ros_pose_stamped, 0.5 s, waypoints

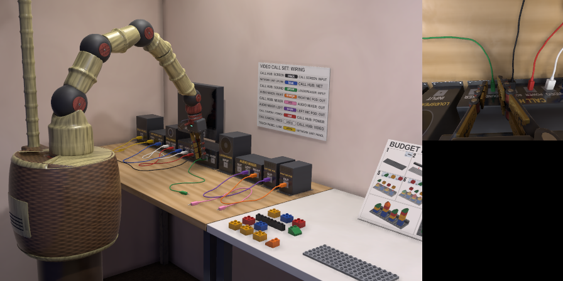R 729 67 863, 19 -1 -98, 8 100 1, 25. Base. Camera -852 -1718 1451, 66 72 -21, 74 -68 0
pose: {position: {x: 0.7287, y: 0.0669, z: 0.8625}, orientation: {x: 0.039, y: 0.995, z: -0.001, w: 0.095}}
gripper: {position: 0.0250}
base: {forward: 0.0000, left: 0.0000, turn_left: 0.000}

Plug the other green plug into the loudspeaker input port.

pose: {position: {x: 0.6695, y: 0.0298, z: 0.9421}, orientation: {x: 0.136, y: 0.986, z: -0.011, w: 0.093}}
base: {forward: 0.0001, left: -0.0001, turn_left: 0.000}
